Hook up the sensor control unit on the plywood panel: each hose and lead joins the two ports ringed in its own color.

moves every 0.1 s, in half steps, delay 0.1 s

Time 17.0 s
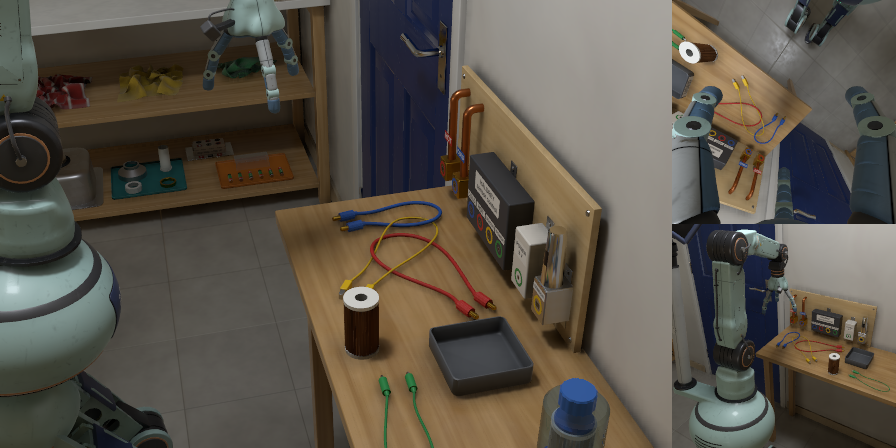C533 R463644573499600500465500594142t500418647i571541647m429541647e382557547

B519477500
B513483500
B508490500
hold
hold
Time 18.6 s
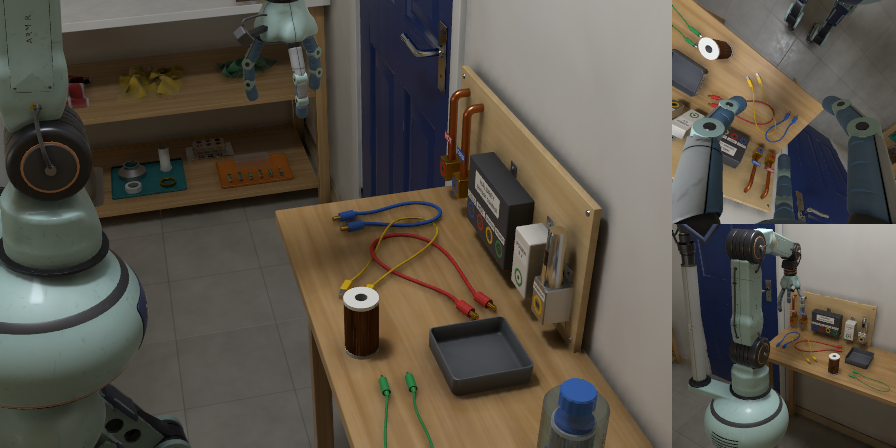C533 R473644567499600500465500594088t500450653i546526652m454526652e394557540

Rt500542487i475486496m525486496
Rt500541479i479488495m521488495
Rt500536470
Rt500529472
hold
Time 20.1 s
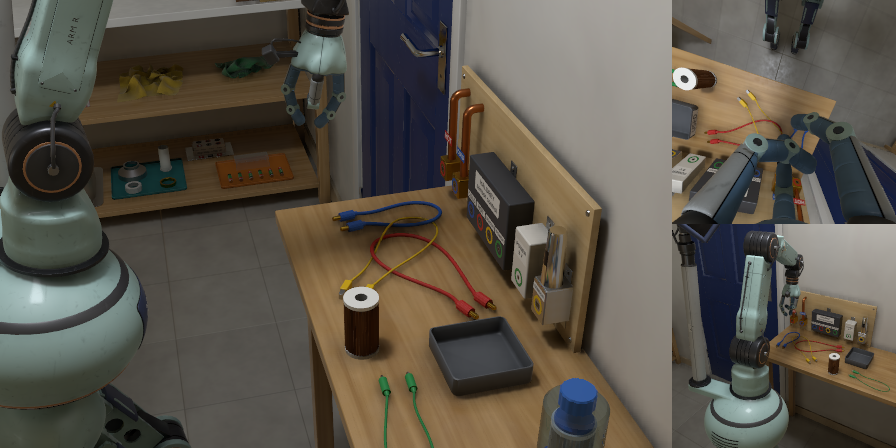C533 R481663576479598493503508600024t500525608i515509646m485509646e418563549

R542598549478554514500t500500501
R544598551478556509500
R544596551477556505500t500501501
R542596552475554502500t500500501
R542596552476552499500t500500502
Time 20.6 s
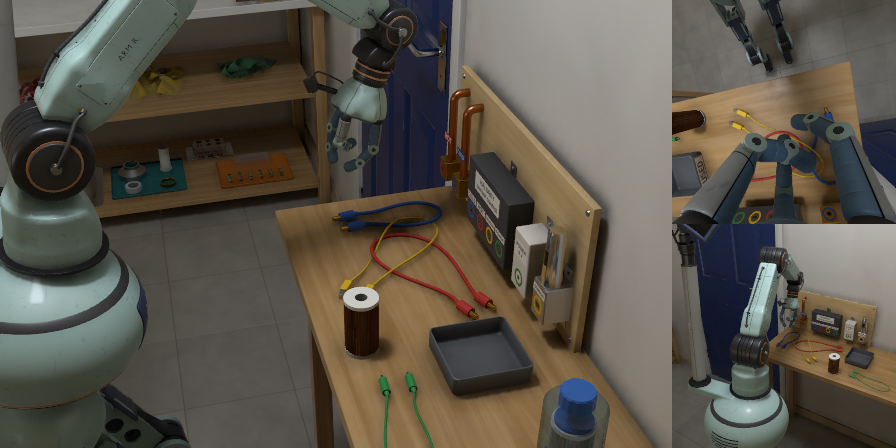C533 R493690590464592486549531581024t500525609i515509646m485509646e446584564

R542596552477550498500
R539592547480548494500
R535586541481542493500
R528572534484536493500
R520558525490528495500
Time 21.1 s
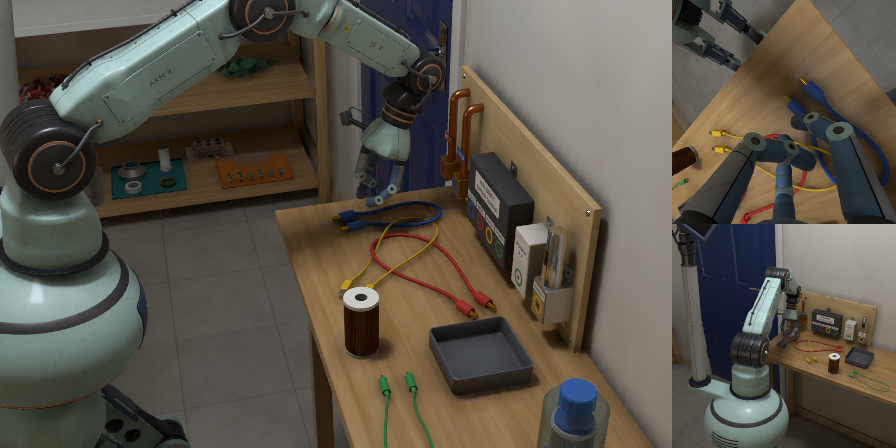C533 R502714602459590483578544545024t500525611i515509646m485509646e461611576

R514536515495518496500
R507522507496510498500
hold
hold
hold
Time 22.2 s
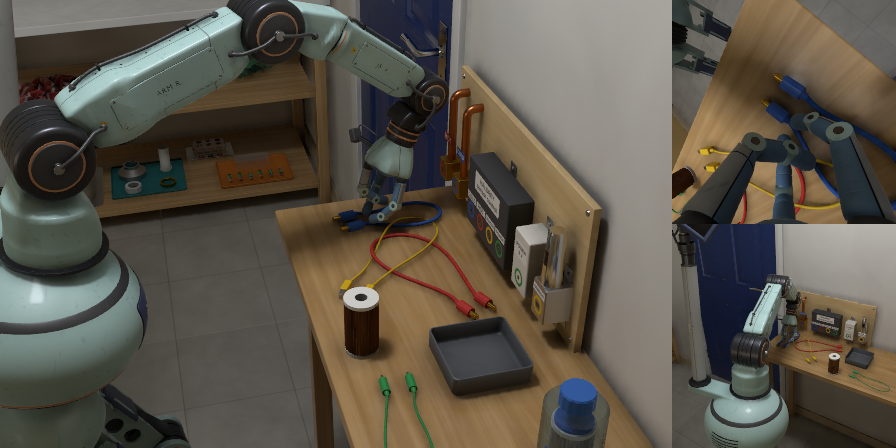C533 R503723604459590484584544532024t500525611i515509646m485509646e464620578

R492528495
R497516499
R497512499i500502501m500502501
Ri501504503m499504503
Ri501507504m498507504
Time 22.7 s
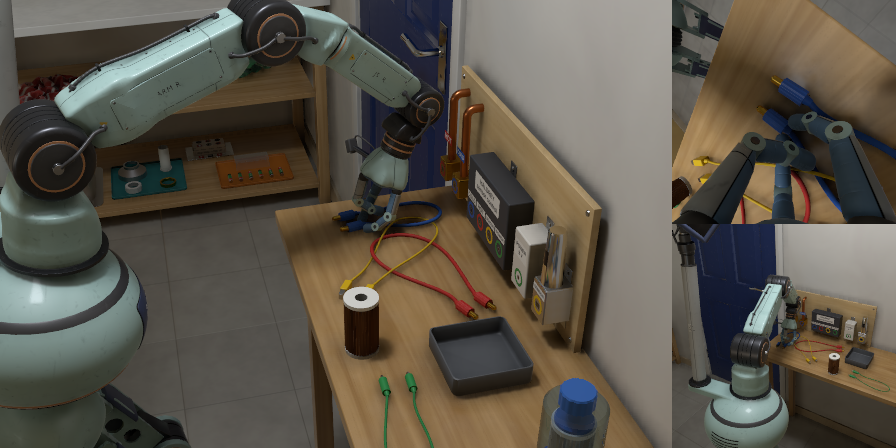C533 R501728603459590485585544530022t500525611i514506645m486506645e465621578

Ri502509505m497510505
Ri503512505m496512505
Ri505513504m496514504
hold
R499516498
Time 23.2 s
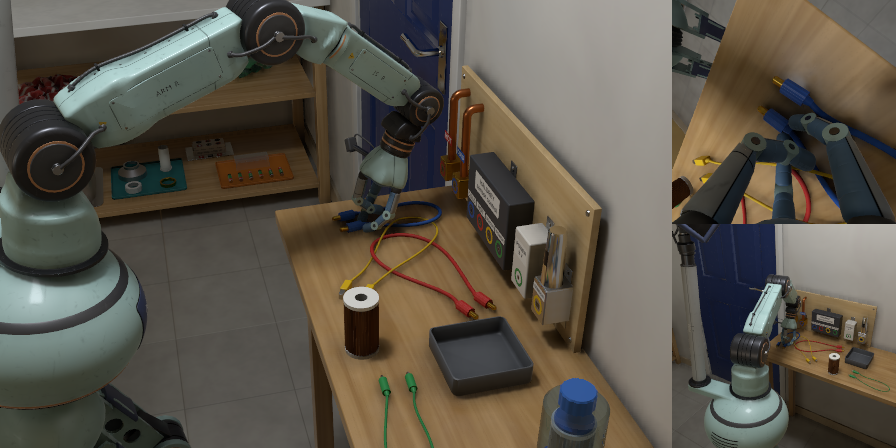C533 R501727603459590485585544530022t500525611i513508647m486508647e465621578

hold
R498512501
R498508501
R498506501
R498502501
Ri502498499m499498499
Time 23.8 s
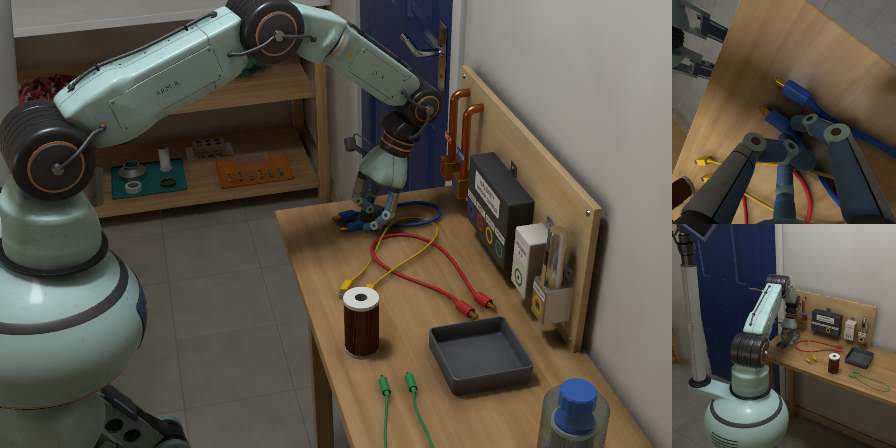C533 R501727603459590485584544530024t500525611i513510648m486510648e464621578

Ri503494497m498495497
Ri504491495m497492495
Ri502495498m497494496
Ri500501501m499500500
Ri499504503m501504503
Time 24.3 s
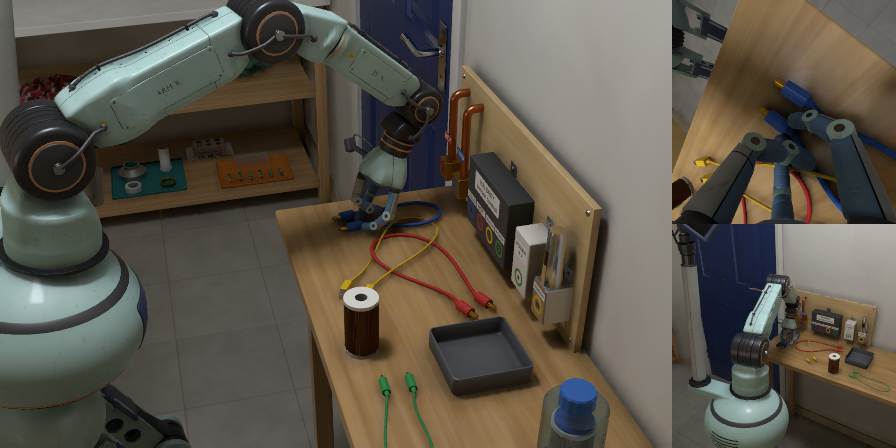C533 R500727603458590485584544530023t500525611i517504644m484504644e464621578

Ri498504502
hold
Ri491496500m511495499
Ri490495499
hold
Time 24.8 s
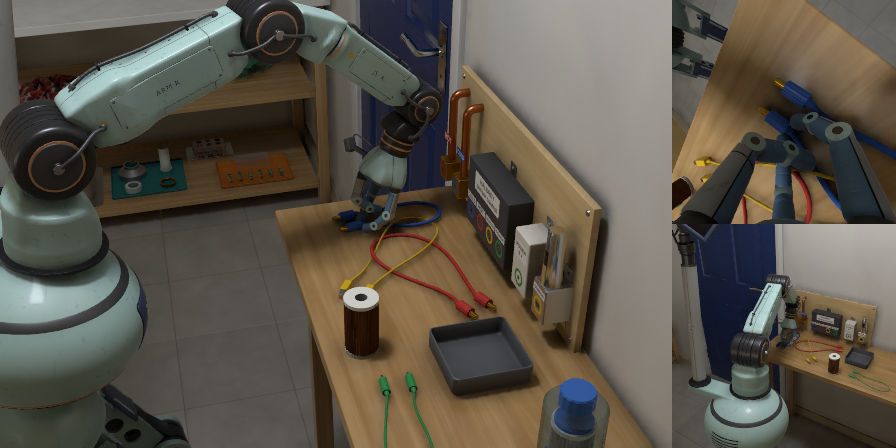C533 R501727603458590485584544530022t500525611i514508647m486507647e464620578

Ri491496497m507497498
Ri488496495m512496496
Ri488496495m516496494
Rm519496491
Rm521496488
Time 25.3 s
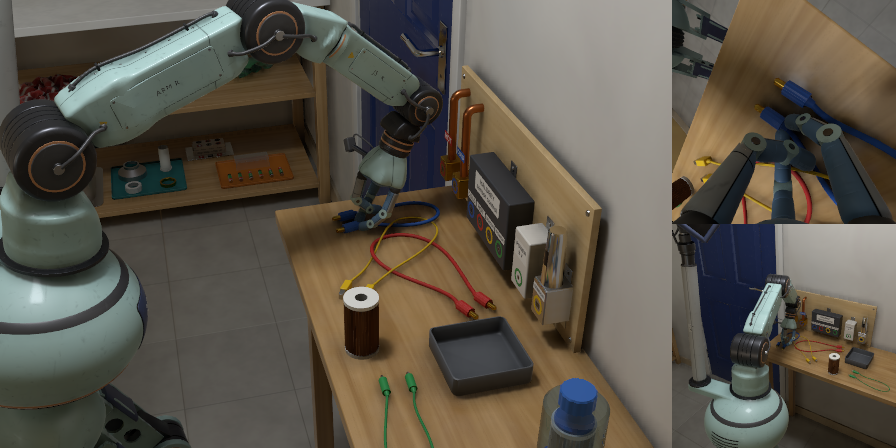C533 R501727603458590485584544530015t500525611i511503648m491503647e464620578

Rm521498487
hold
hold
R500496500501498497500
R500488500501494497500
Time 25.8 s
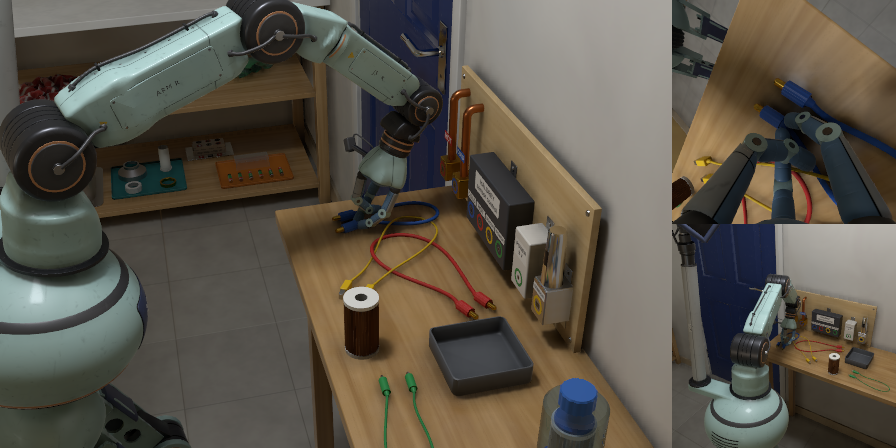C533 R500727603458590485584544530014t500525611i513502648m494502646e464620578

R499478498502488496500
R499472498503482493500
R502460496504470491500
R506454491503460489500
R511450488504452488500
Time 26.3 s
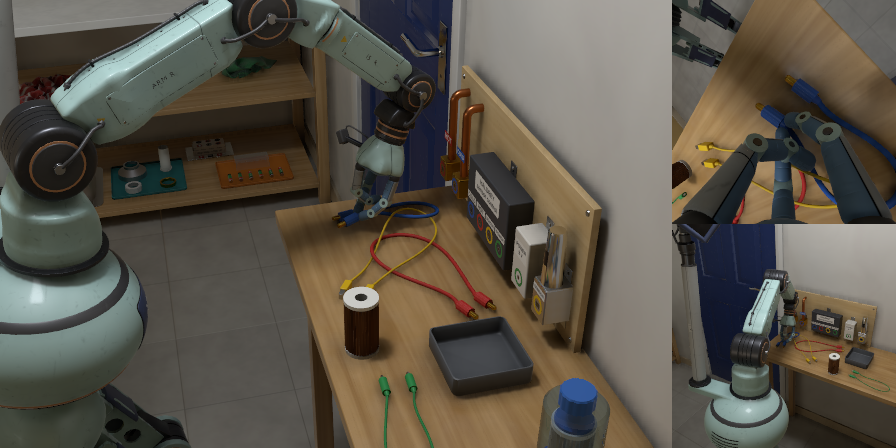C533 R501721603466592482581539544014t500525611i513502648m494502646e461613578

R515450483503444486500
R519454481501438487500
R520462483500434488500
R520472483496432490500
R520480483495434492500
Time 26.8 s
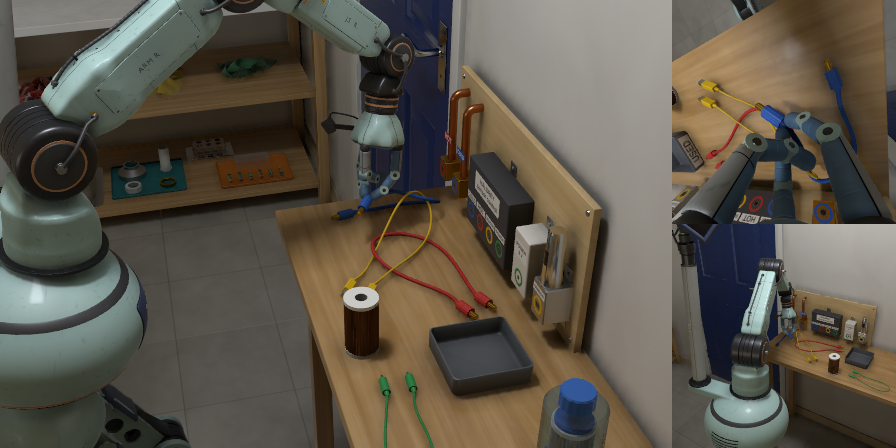C533 R506709598490596472550529581014t500525611i513502648m494502646e453598577

R519490486492434495500
R519496486489432497500
R519498486487432499500
R519498486487434499500
R519500486487434501500
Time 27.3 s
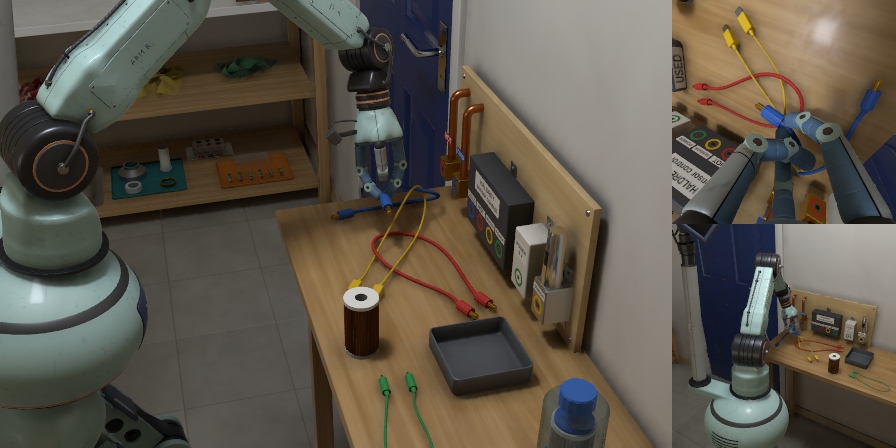C533 R512706593513593466494535594013t500525611i513502648m494502646e448592576

R519500488485434502500
R519500488485434502500
R519500488483434503500
R519502486482436504500
R519504486482436504500
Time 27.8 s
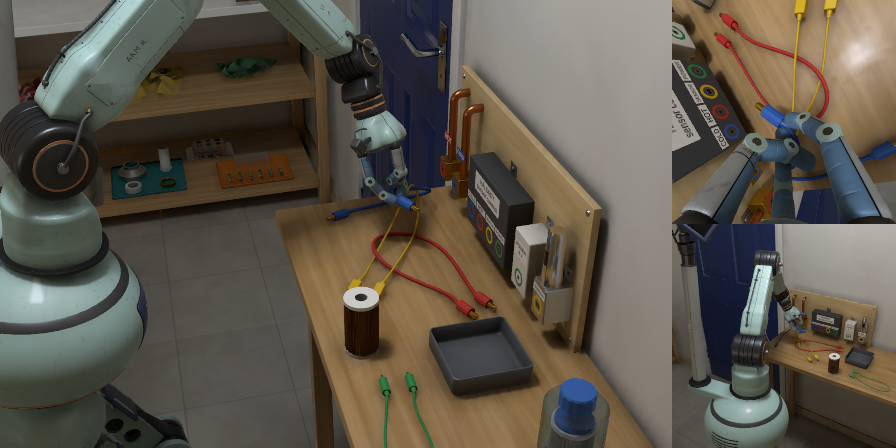C533 R518706590532589468440545567014t500525611i513502648m494502646e446589574

R520508487482436504500
R520510487480436506500
R521514489480438506500
R524514490482442504500
R526514493483452503500
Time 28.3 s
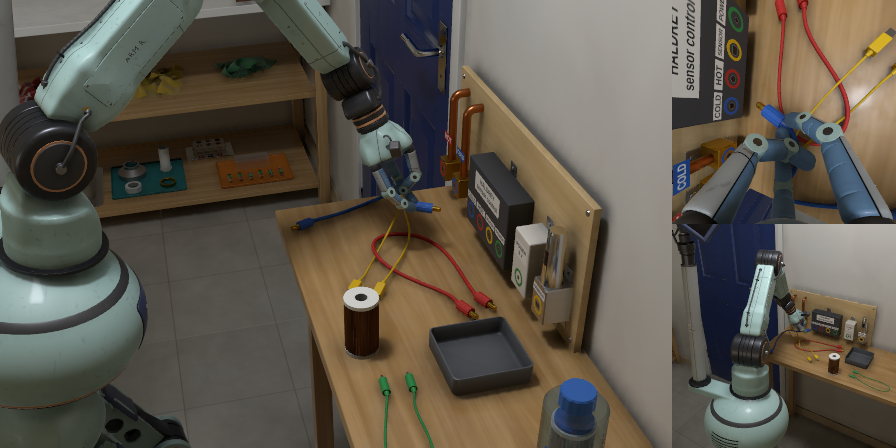C533 R524708587544586475413548513013t500525611i513502648m494502646e447589571

R529514498487462501500
R530512502490472499500
R527508502494482499500
R521506503499490498500
R514502503499496498500
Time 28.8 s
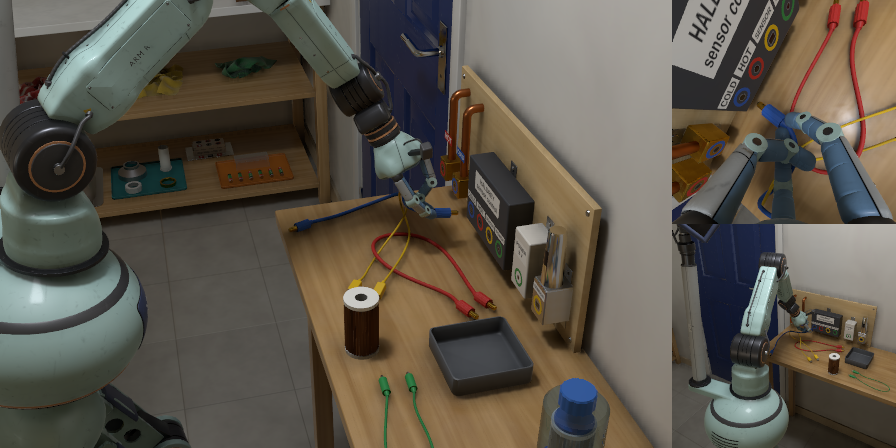C533 R531711586550585481414546478014t500525611i513502648m494502646e451592570

hold
hold
R500500500
hold
hold
R503504501501500494500
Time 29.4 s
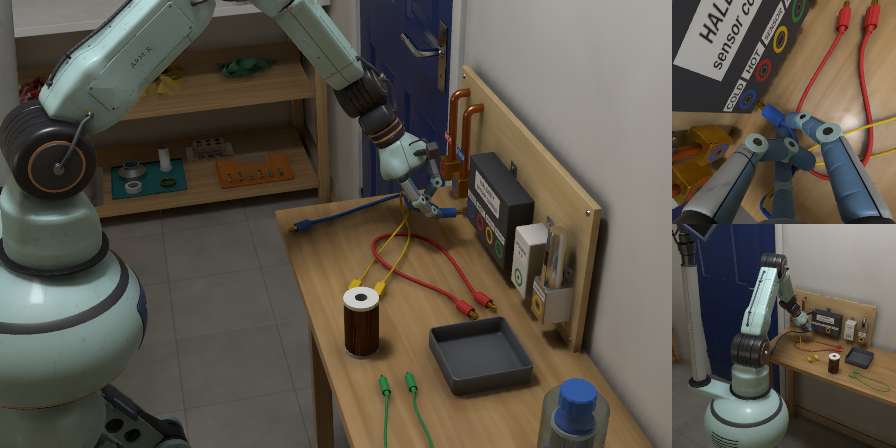C533 R533712587551584482415546477014t500525611i513502648m494502646e452593571

R504506502502500492500
R506508501503498489500
R507510503503498486500
R507510503503498486500
R505508504503500489500
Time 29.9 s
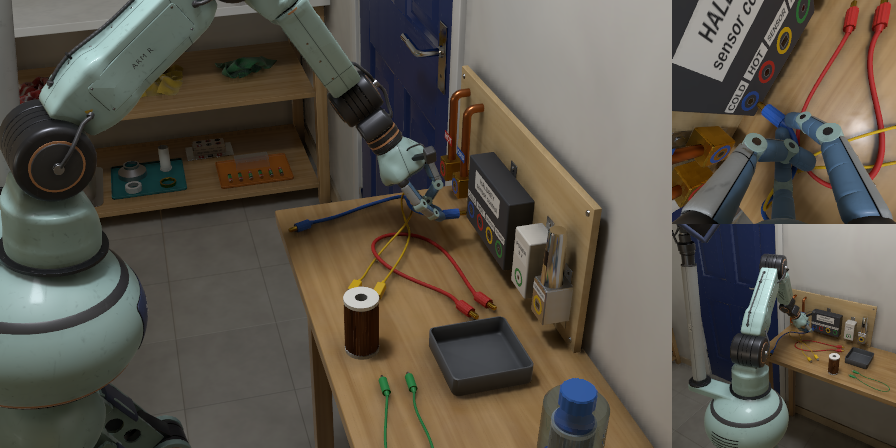C533 R535713587558580484419554477014t500525611i513502648m494502646e452594571

hold
hold
hold
hold
hold
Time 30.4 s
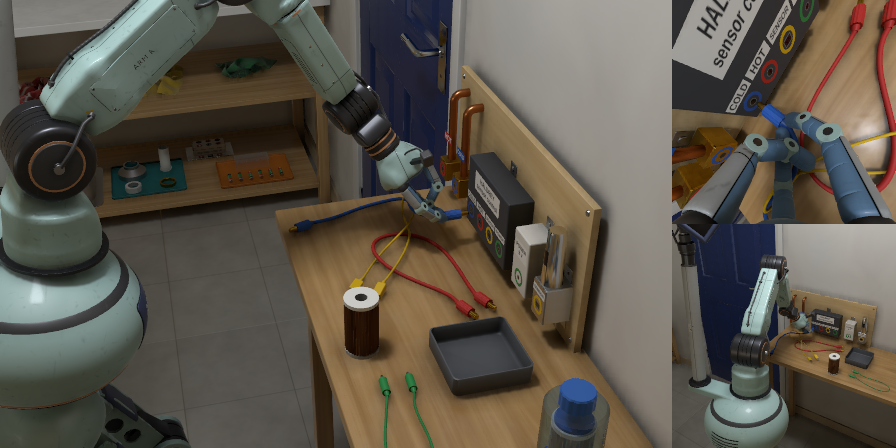C533 R536714588561577484421558478014t500525611i513502648m494502646e453595572

hold
R504500502500498500500
R509498504501498502500
R511498503
R511500503
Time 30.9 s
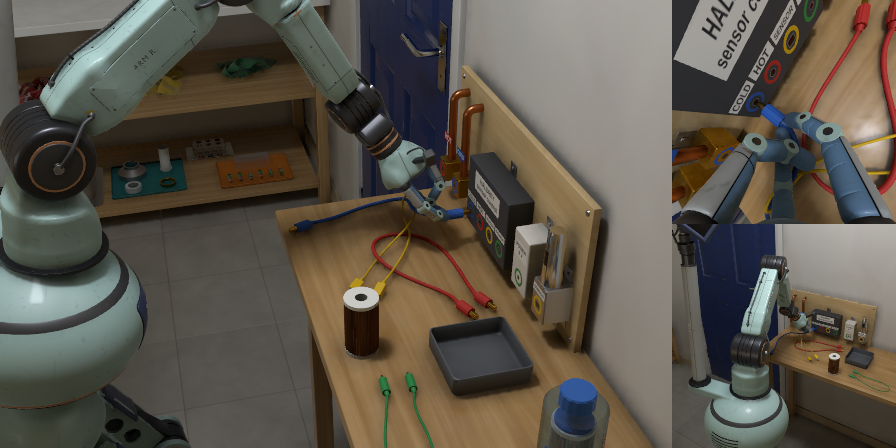C533 R537714588561578485421557477014t500525611i513502648m494502646e453595572

R510500501
R510500501m500501499
Rt500500499
Rm501498497
Rt500500499m506495496
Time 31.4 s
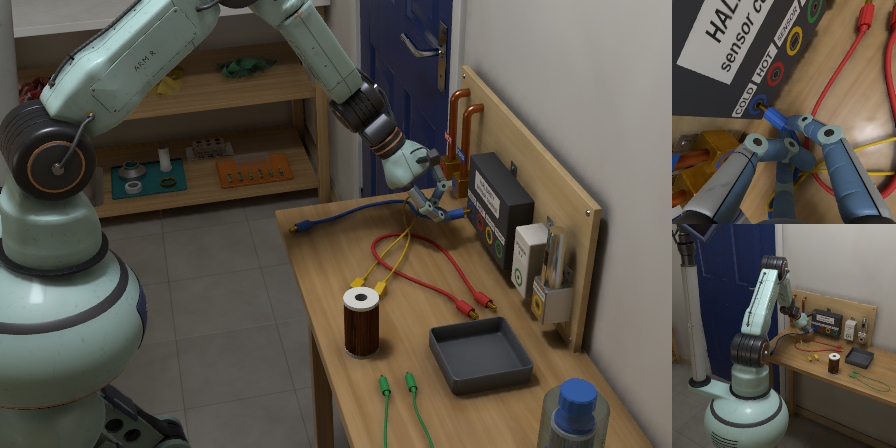C533 R538714588561578485421557477017t500525611i511507649m490506647e454596572

R506498501m511492494
Rm515490492
hold
hold
Rt500500501m506498498
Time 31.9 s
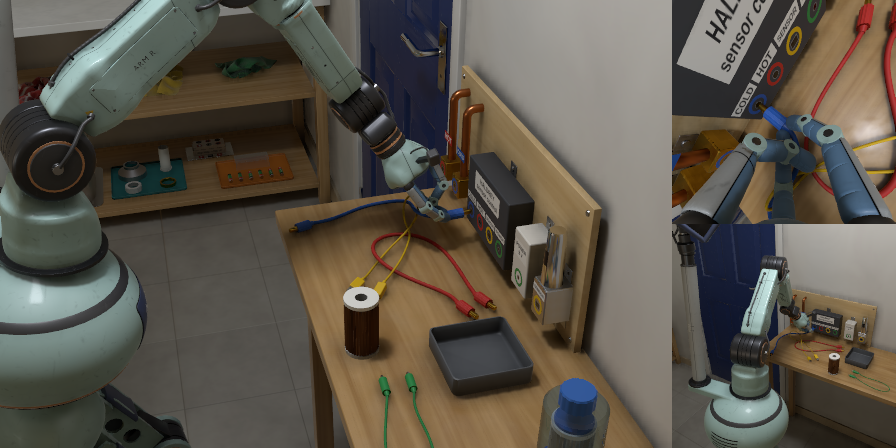C533 R538714588560578485421557477015t500525610i511505649m491504646e454596572

Rm509498497
R508500502m512497496
R510500501m515495494
R511500503m517492491
R511500503t500500499m518489489
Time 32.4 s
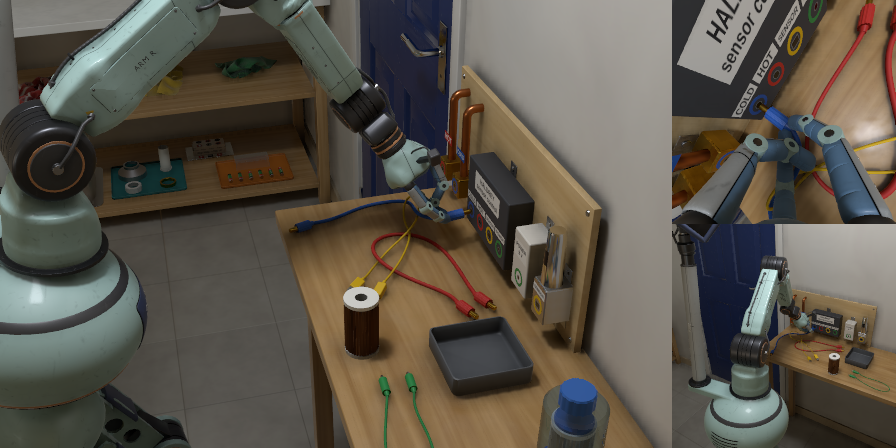C533 R538714588560578485421557477017t500525611i512508649m493506648e454596572

hold
hold
hold
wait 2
R507498500
R504498500
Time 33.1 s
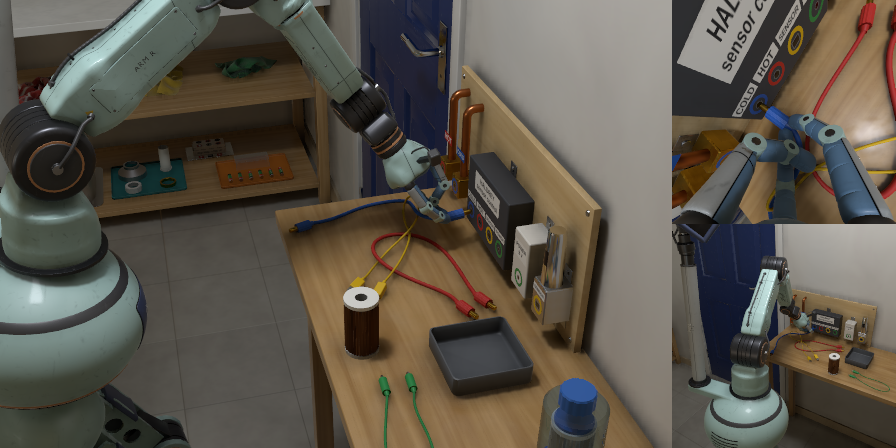C533 R538714589560578485421557477016t500525610i513508650m494506647e454596572

R502500499
R499500498
R496500498
R496500498
R497500499
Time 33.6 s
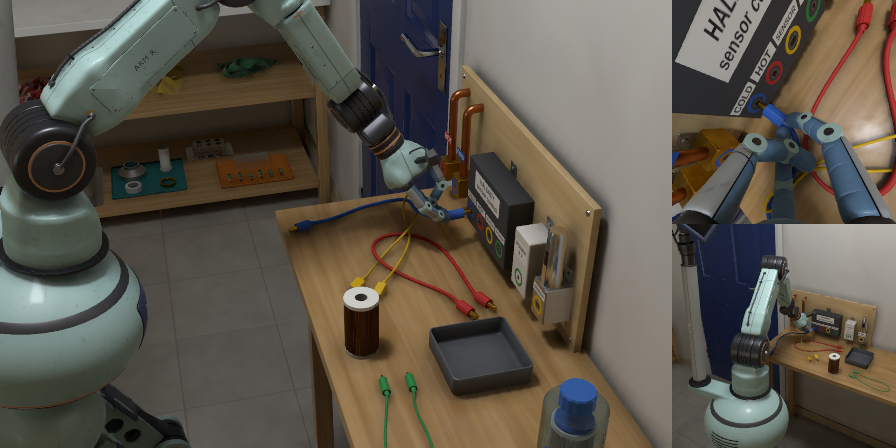C533 R537714588561578485421557477014t500525610i514503649m495501646e453596572

hold
Rt500500501m499506499
Rm498509498
Rm498512498
Rm504511497
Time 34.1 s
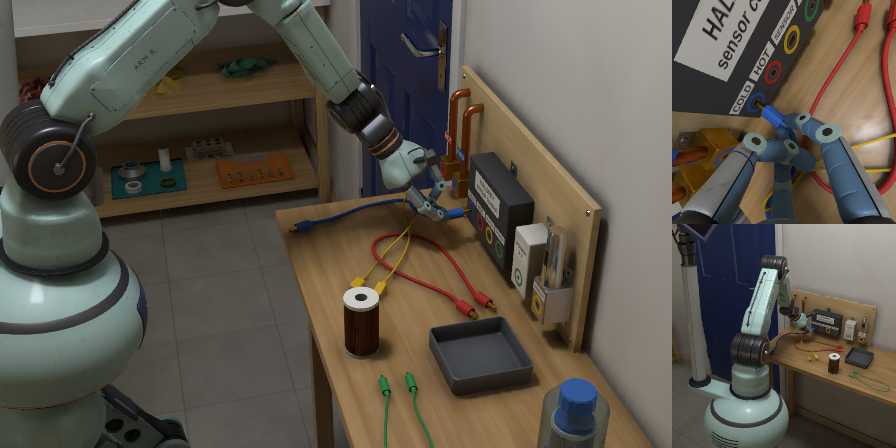C533 R537714588561578485421557477015t500525611i511504649m491502646e453595572

Rt500500499m510509497
Rm517504497
hold
hold
hold
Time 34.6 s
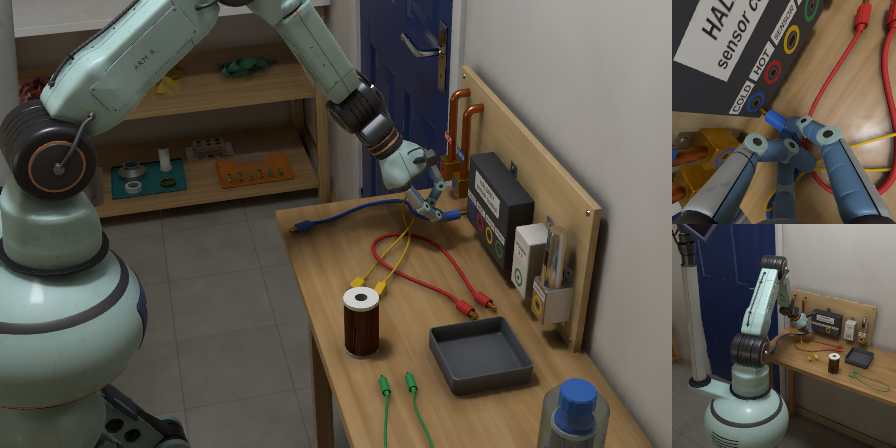C533 R537714588561578485421557477017t500525610i510506649m491508647e453595572

Rt500500501
R500500500498498501500
R501498497499498503500i487494493
R500494496499498506500
R499490494496496509500
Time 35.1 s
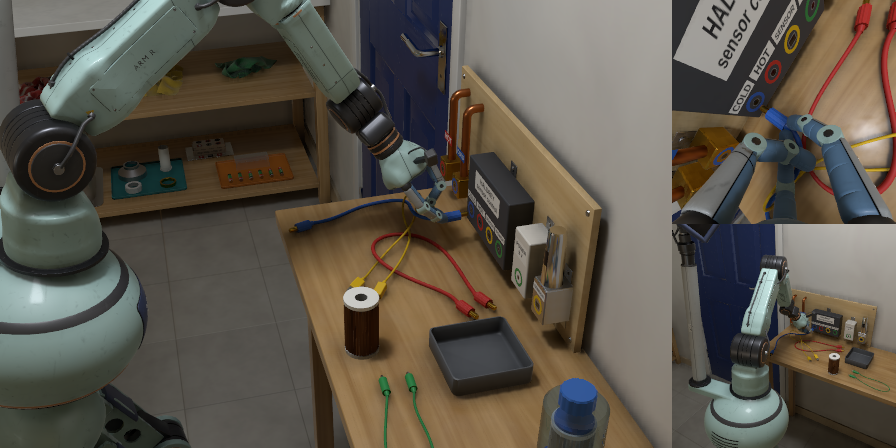C533 R537714588560578485421556476016t500525611i511506649m492508647e453595571

R499488494496494512500
R501490494499494513500
R501492494499496510500
hold
hold
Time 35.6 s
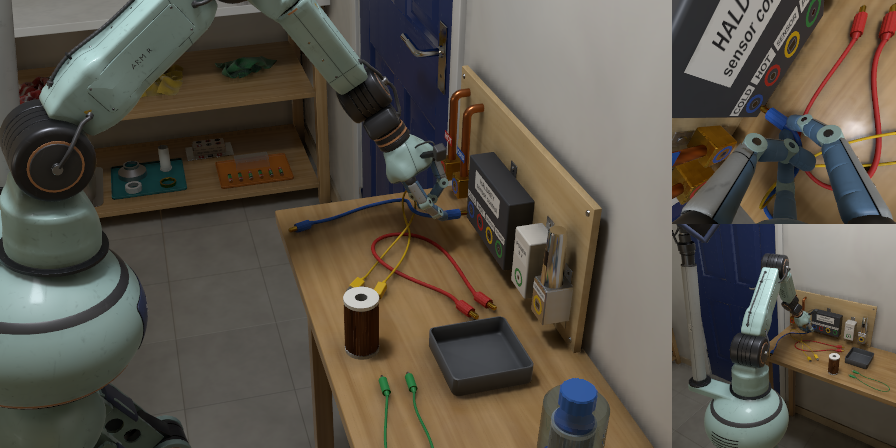C533 R536712586553584486417548472016t500525611i511506649m492508647e453593569

R500500500500498500500
hold
hold
hold
R500502504502502499500
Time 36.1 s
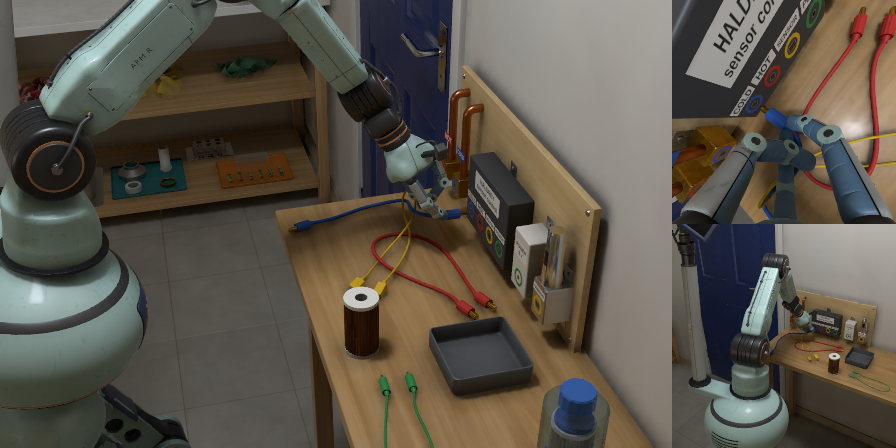C533 R536712586553584486417548471016t500525611i511506649m492508647e453593569

R501506506501504497500
R503506508501504497500
R504504507501504497500
R503502505501502497500
hold
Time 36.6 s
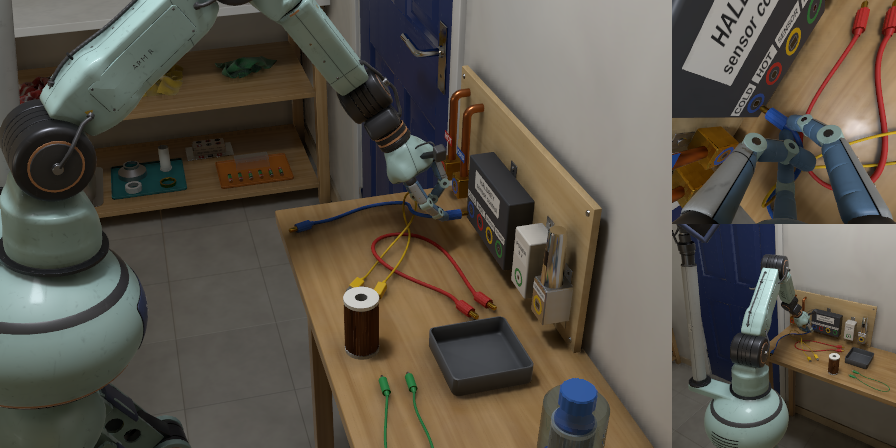C533 R537713588554583485417549474016t500525611i511506649m492508647e453594570

hold
hold
hold
hold
R504500500
R508500502
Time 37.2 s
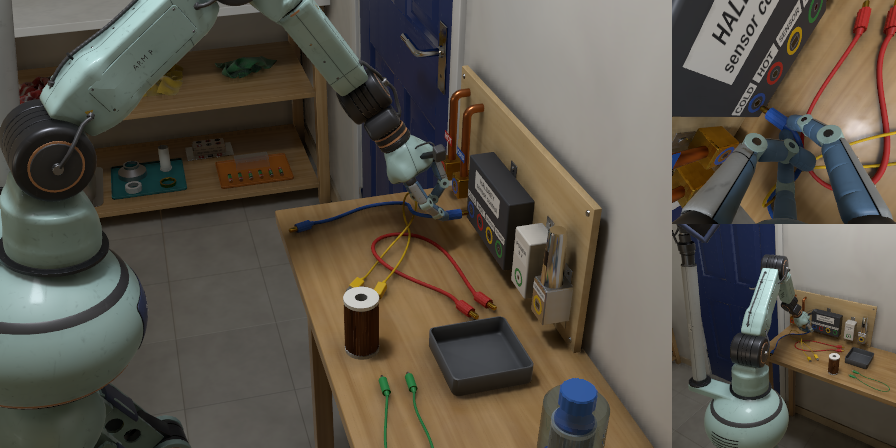C533 R537713588554583485417550474016t500525611i511506649m492508647e453595570

R510500501
R510500501
R508500502
R508500502
R508500502
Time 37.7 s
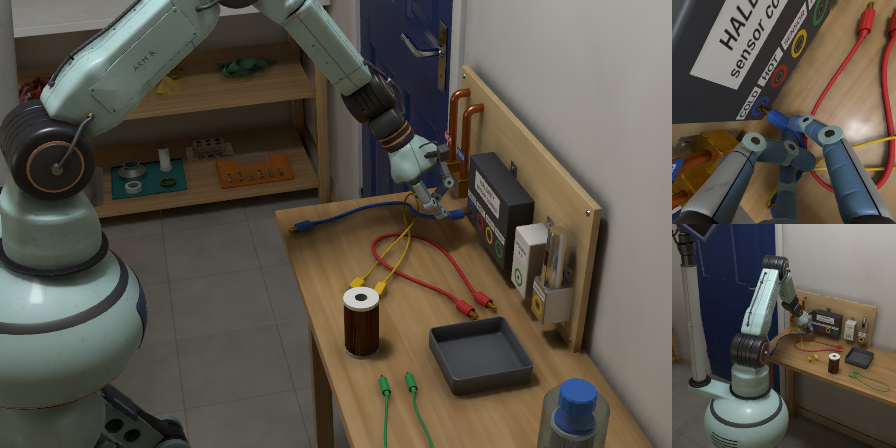C533 R539713588554583485417550474019t500525611i511509649m493510648e454596570

hold
hold
hold
hold
R507500500
R510500501
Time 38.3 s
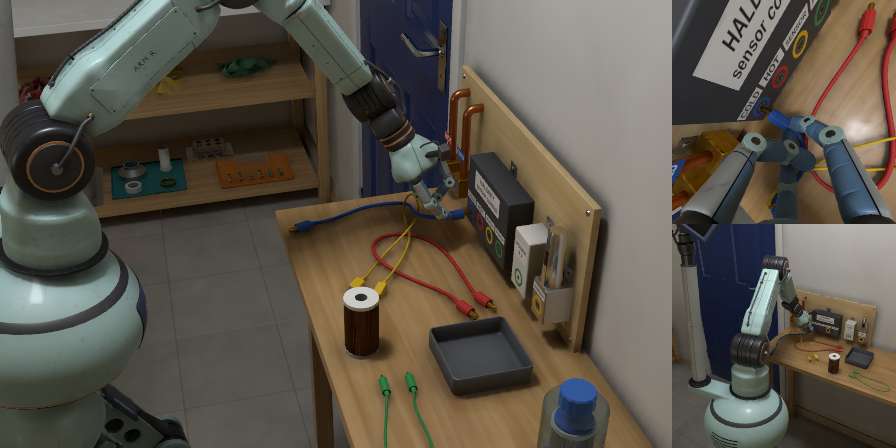C533 R539713588554583485417549474020t500525611i511510649m493512648e454596570

hold
R511502503
hold
hold
hold
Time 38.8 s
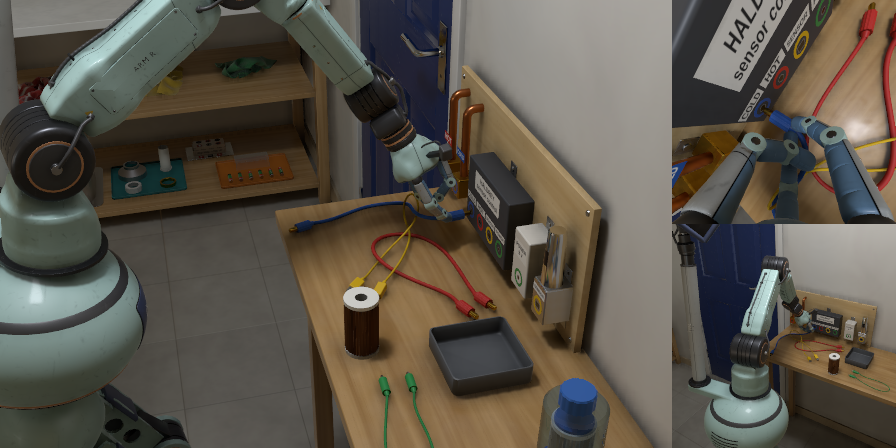C533 R540713588554583485417549474022t500525611i512512650m493514648e454596571

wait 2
R506500501
R503500501
R499502498
R494502499
R494500499
R494500499
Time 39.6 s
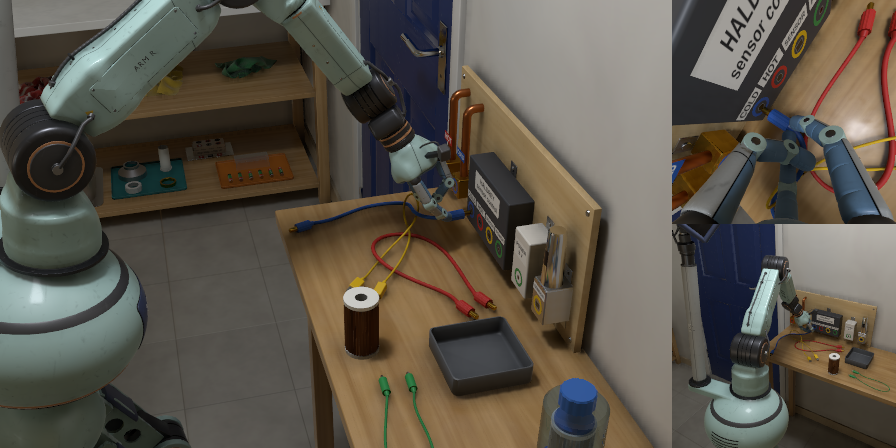C533 R539713588554583485417550474019t500525611i512508649m493511648e454596570

R494500499
R497500499
hold
Ri486494493
hold
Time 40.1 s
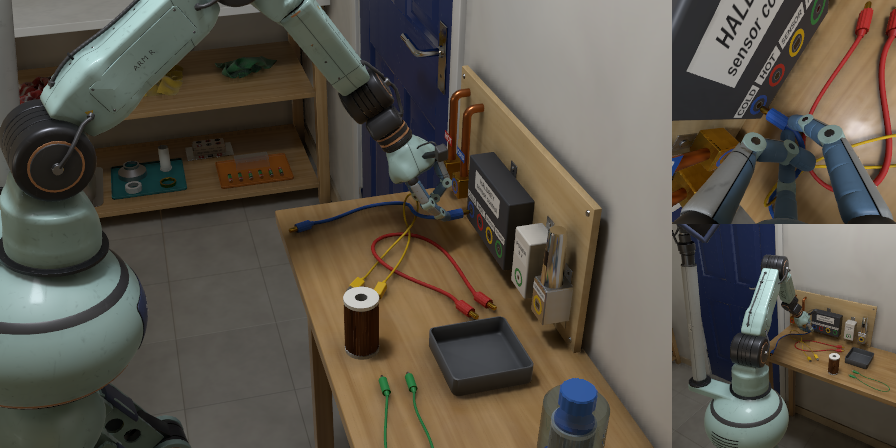C533 R538713588554583485417550474018t500525611i512507649m493509647e454595570

hold
R498500501500506500500
R498500501501510497500
R498500501501512497500
R498498501501512497500
R498498501
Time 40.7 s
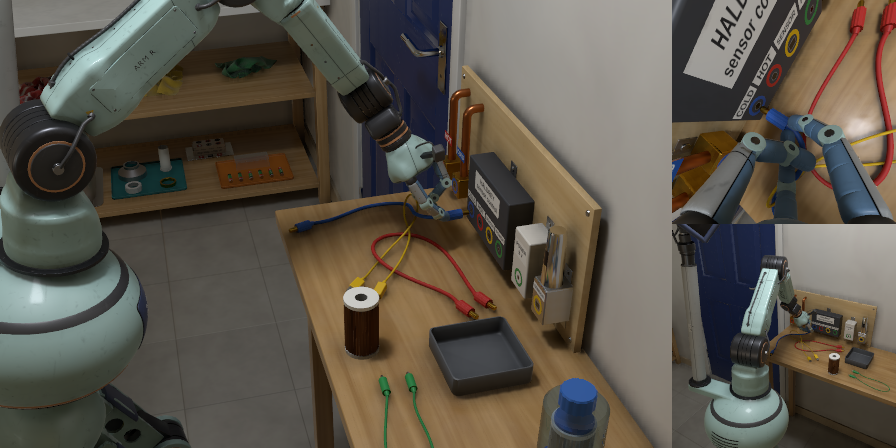C533 R538713588554582482417551479018t500525611i512507649m493509647e453596571

hold
hold
hold
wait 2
R503502501
R506502501500502500500
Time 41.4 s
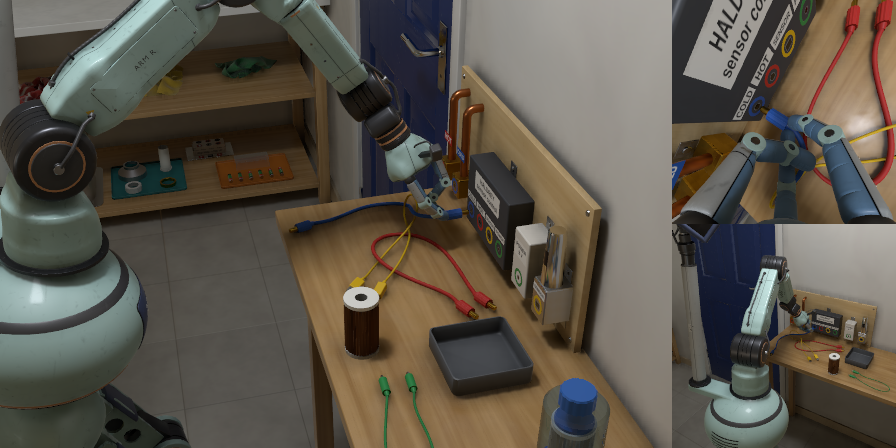C533 R537713588555582481416552482018t500525611i512507649m493509647e453596572

R508502502
R508500502
R507498500
R508498502
hold
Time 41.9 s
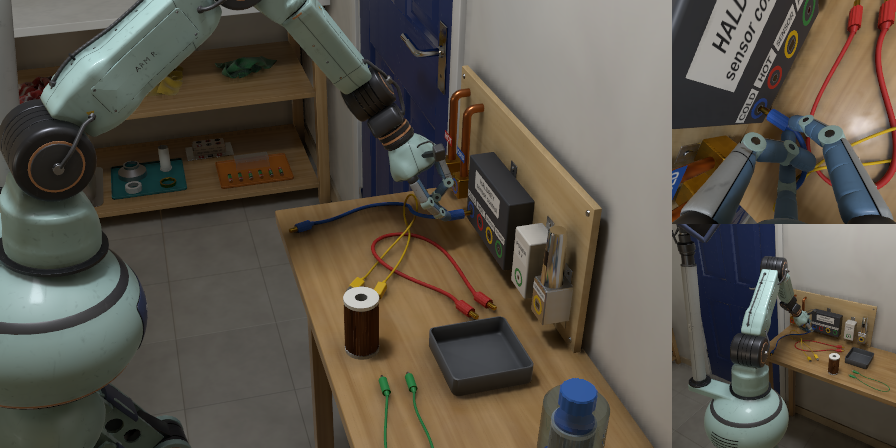C533 R539713588554582480416551482019t500525611i511508649m493511648e454597572

hold
hold
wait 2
R507500500
R508500502
R510500501
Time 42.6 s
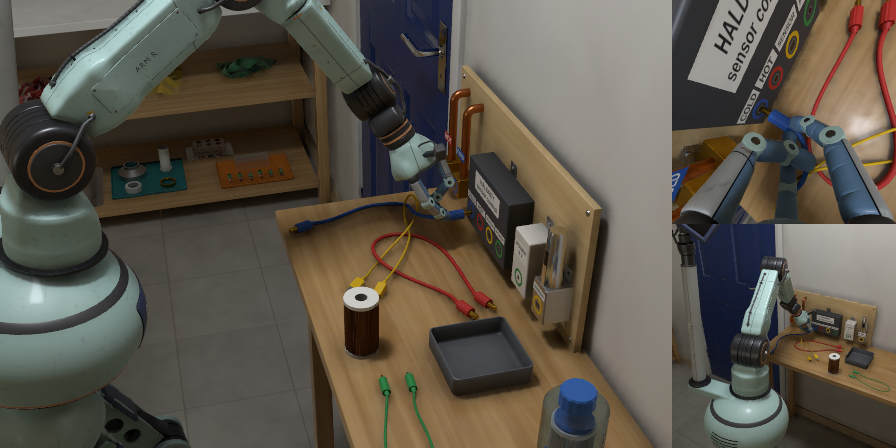C533 R539713588554582480416551483020t500525611i511510649m493512648e454597572

R510500501
hold
hold
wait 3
R506500501
R503502501
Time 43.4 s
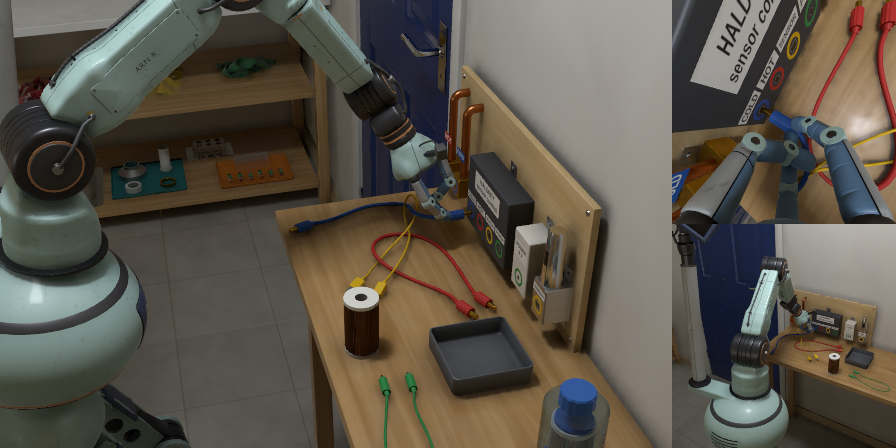C533 R540713589554582480416551483022t500525611i511511650m493514648e454597572

R497502499
R493500497
R493500497
R493500497
hold
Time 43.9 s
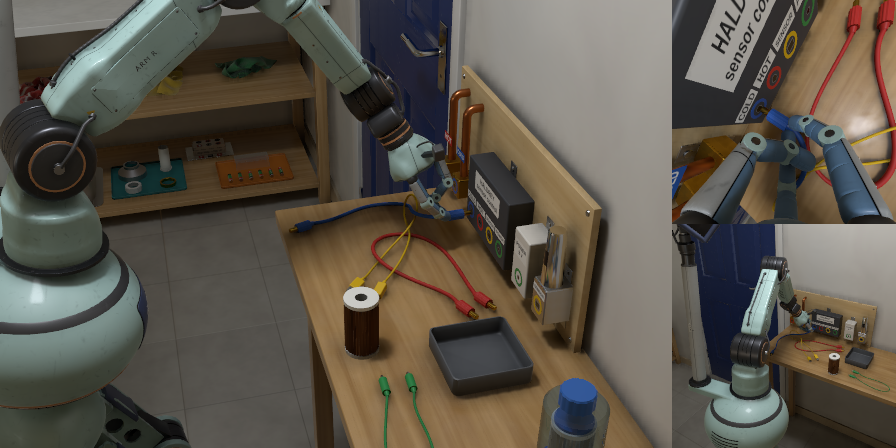C533 R538713588554582480416552482018t500525611i511508649m493510648e454596572

R498500501i486494493
hold
hold
hold
hold
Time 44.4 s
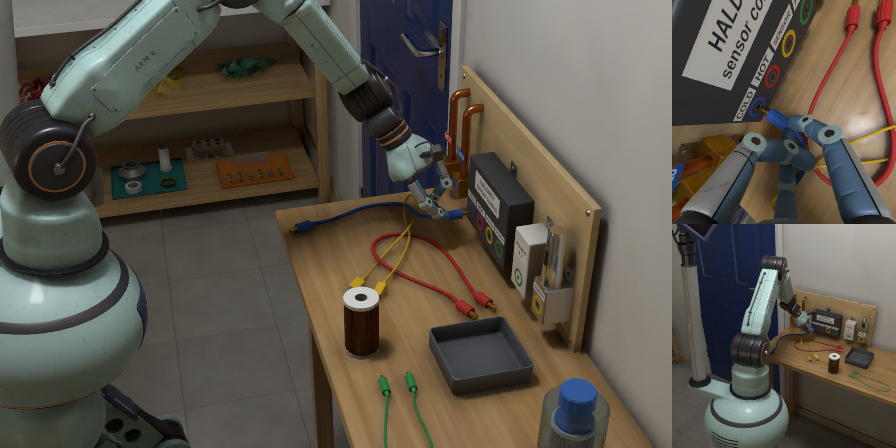C533 R538713588554582480416552482018t500525611i511508649m493510648e454596572

R502498499500494504500
R506498501498490508500
R508498502
R509500504499496503500
R508500502499498503500
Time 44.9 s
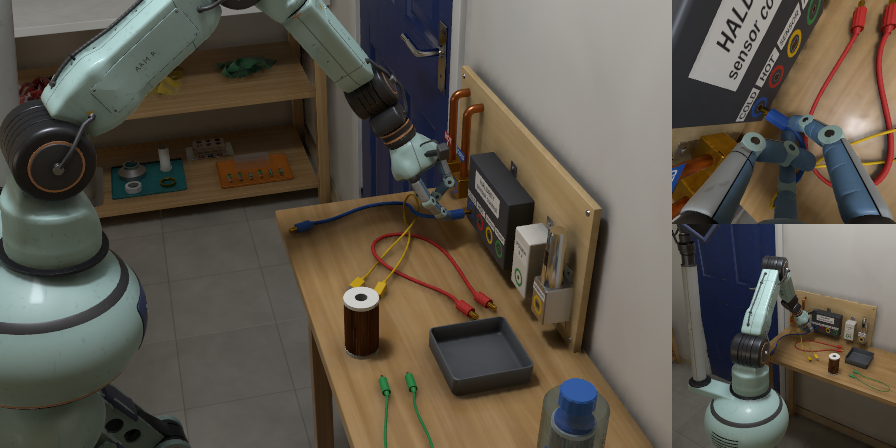C533 R539713588552584482415548478018t500525611i511508649m493510648e454596571

R510500501
R508500502
hold
Ri486491493
Rm511498495
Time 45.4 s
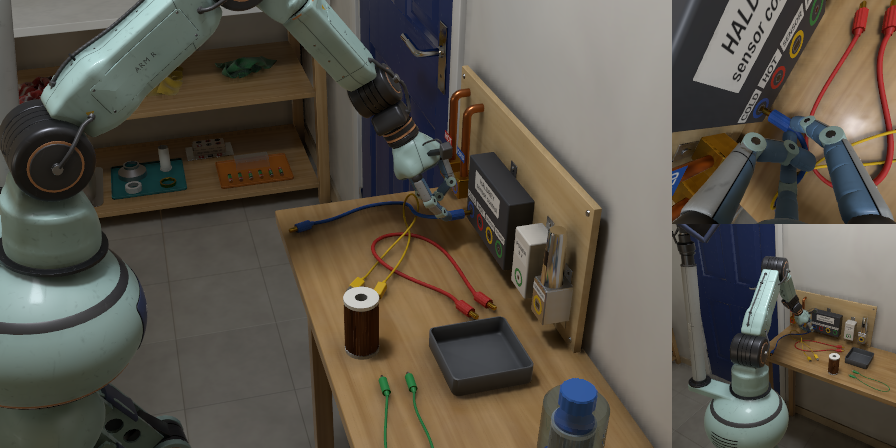C533 R539713588551584482415547478021t500525611i511510650m493512648e455597571

hold
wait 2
R503500501
R498500501
R496500500
R493500500
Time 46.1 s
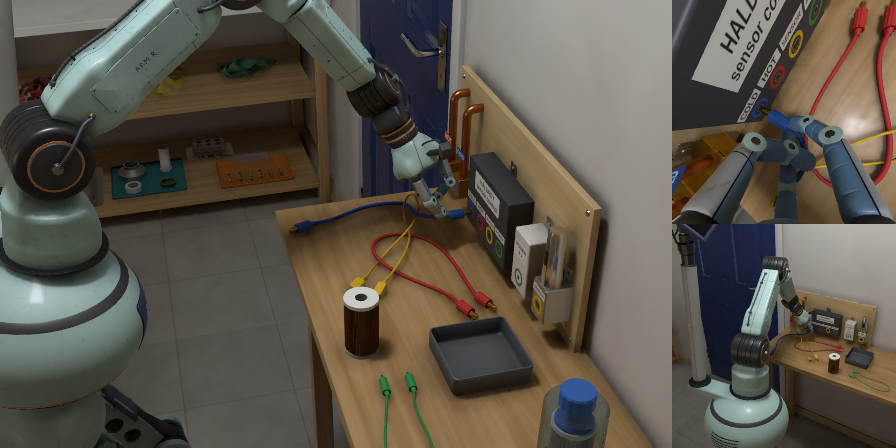C533 R539712588551584482415547478019t500525611i511509649m493511648e454597571

hold
hold
hold
hold
hold
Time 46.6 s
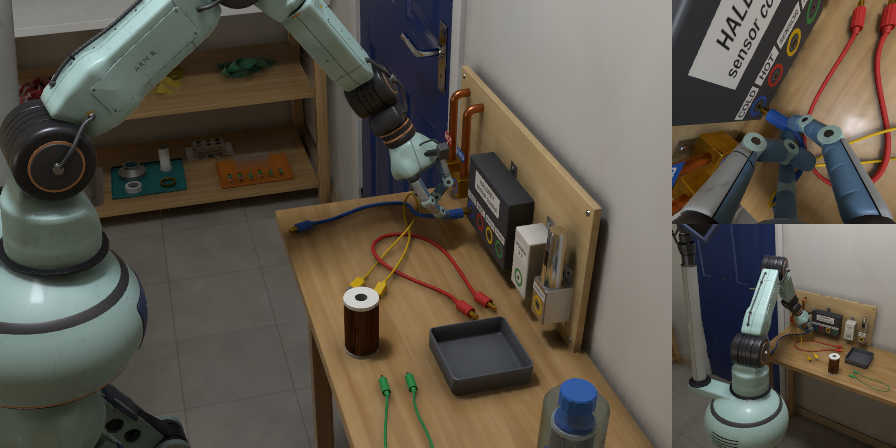C533 R538713588551584482415547477018t500525611i511507649m493509648e454596571

hold
R499502498502504496500
R497502499502508492500
R496502500502508492500
R496502500502508492500
hold
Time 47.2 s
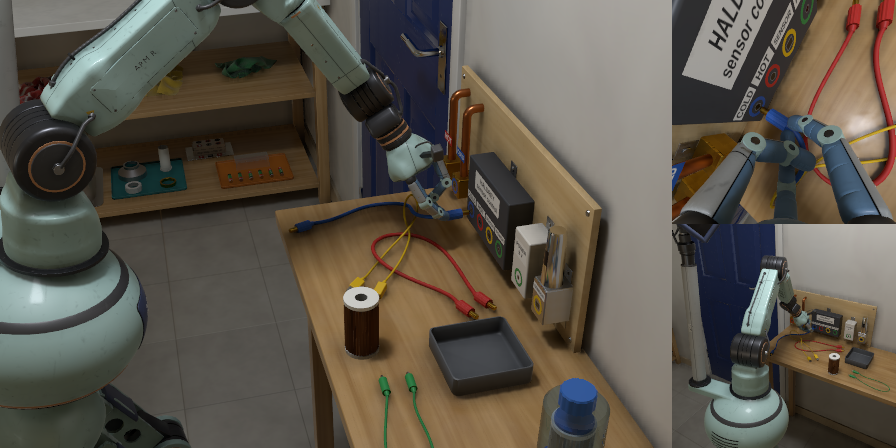C533 R538713588555582481416552482018t500525611i511507649m493509648e454596572

R500500500501502497500
hold
hold
hold
hold
R502498499499496506500
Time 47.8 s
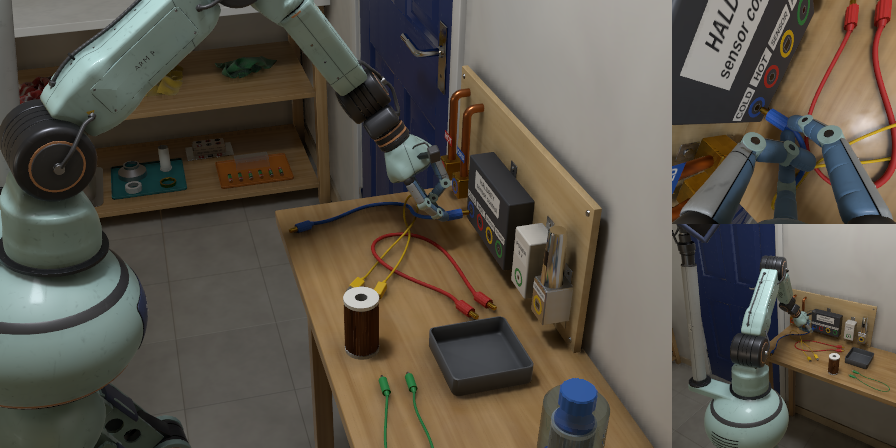C533 R538713588556581480417554484018t500525611i511507649m493509648e453596572

R503498498499492510500
R503498498497490511500
R501498497497490511500
R502498499
hold
